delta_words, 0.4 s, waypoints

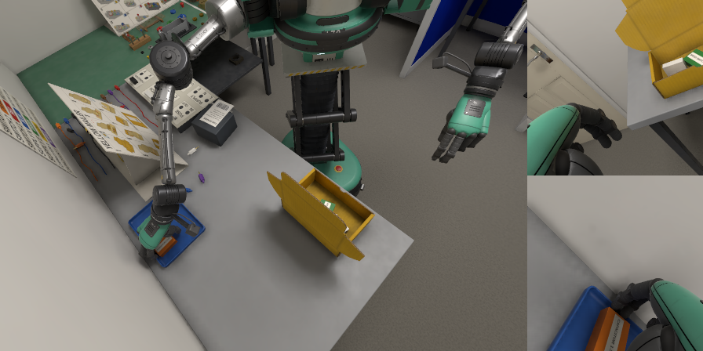R -385 731 195, -14 99 10, -69 -3 -73, 79, tips 15 -1 124, 23 95 125, 7 92 125, -10 40 66, -22 39 60. L 394 592 385, -6 99 -14, 43 15 89, 60, tips 15 -9 124, 24 -84 125, 6 -84 125, -10 -40 66, -22 -39 60. Base. Camera 1559, -10 87 48, 99 12 0

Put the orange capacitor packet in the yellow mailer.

R right 1 up 3 away 2 tipaway 1 tipright 1 close 2t500500500i501495501m500502500r500500500l501500500 L left 1 near 1 tipaway 0 close 1t500500500i500500500m500500500r500500500l500500500 B500500500
